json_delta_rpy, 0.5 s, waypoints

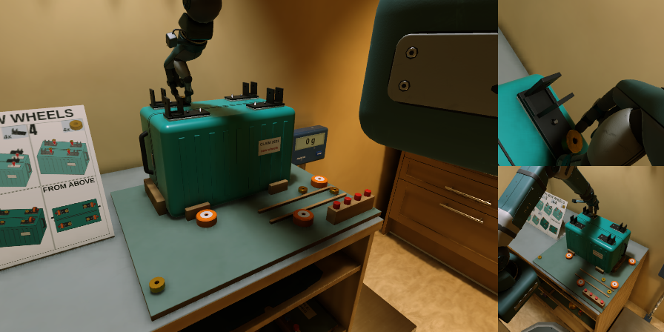R 737 -18 265, 2 -11 -99, 99 10 1, 20, tips 16 22 124, 15 71 125, 7 43 74. Base. Camera 57 334 399, 69 -60 -41, -65 -76 1

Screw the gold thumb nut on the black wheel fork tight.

{"arm": {"position": {"x": 0.0, "y": 0.5, "z": 0.1}, "rotation": {"roll": -9.1, "pitch": -0.7, "yaw": 12.6}, "grip": 0.22, "thumb": {"thumb_x": -0.2, "thumb_y": 0.0, "thumb_z": 0.0}, "index": {"index_x": 0.0, "index_y": -0.5, "index_z": 0.1}, "middle": {"middle_x": 0.0, "middle_y": 0.1, "middle_z": 0.2}}, "base": {"forward": 0.1, "left": 0.0, "turn_left": 0.0}}
